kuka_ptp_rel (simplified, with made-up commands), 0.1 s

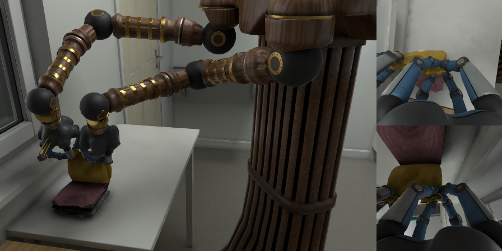R joints 25 98 -117 92 94 -93 136, 667 -220 975, -15 -48 -86, 34 -85 41, 4, tips 0 -14 179, 12 -1 175, 0 9 176, -14 4 178. L joints -82 75 97 111 -45 -106 -7, 555 -157 975, -3 -54 -84, -94 -28 21, 8, tips 0 13 176, 13 4 177, -2 -14 178, -12 1 177. Torso joints 381. Base. Camera 573 926 1521, -28 -88 -38, -95 30 -1

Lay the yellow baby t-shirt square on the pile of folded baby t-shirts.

R: PTP_REL {A1 -1.25, A2 -0.40, A3 -0.52, A4 -1.46, A5 0.14, A6 -0.82, A7 -0.17}
R: GRIP(0.0)
L: PTP_REL {A1 1.18, A2 0.84, A3 1.29, A4 -0.23, A5 -0.05, A6 -0.07, A7 -1.33}
L: GRIP(0.0)
